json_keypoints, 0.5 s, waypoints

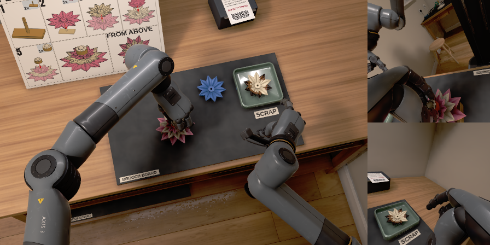R 510 -302 142, 43 11 -90, 60 -78 19, 58, tips 16 -4 124, 28 97 125, 6 44 75, -13 40 66. L 553 -48 85, -3 -4 -100, 74 67 -5, 17, tips 17 -30 123, 25 -64 125, 6 -63 124, -13 -42 57. Camera 128 -9 1280, 33 -5 -94, -12 -99 1
{"right": {"points": [458.8, -315.5, 249.8, 486.4, -271.7, 134.7, 533.3, -332.5, 149.3], "thumb": [16.4, -4.3, 123.5], "index": [28.2, 96.9, 124.9], "middle": [5.6, 43.7, 74.7], "ring": [-13.1, 40.2, 66.3]}, "left": {"points": [557.4, -44.0, 204.4, 567.1, -36.0, 83.7, 539.8, -60.6, 85.4], "thumb": [16.8, -30.4, 123.2], "index": [25.1, -64.1, 124.5], "middle": [5.6, -63.2, 124.0], "ring": [-13.5, -42.0, 57.0]}}

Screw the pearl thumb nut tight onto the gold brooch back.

{"right": {"points": [458.6, -315.0, 250.1, 486.5, -271.3, 135.1, 533.1, -331.7, 149.6], "thumb": [16.5, -4.3, 123.5], "index": [28.0, 96.2, 124.9], "middle": [5.6, 43.7, 74.8], "ring": [-13.2, 40.2, 66.4]}, "left": {"points": [555.9, -43.4, 205.2, 567.4, -31.9, 84.3, 538.4, -64.6, 86.4], "thumb": [16.9, -27.2, 123.5], "index": [25.2, -68.5, 124.7], "middle": [5.6, -66.5, 124.2], "ring": [-13.5, -41.0, 57.0]}}
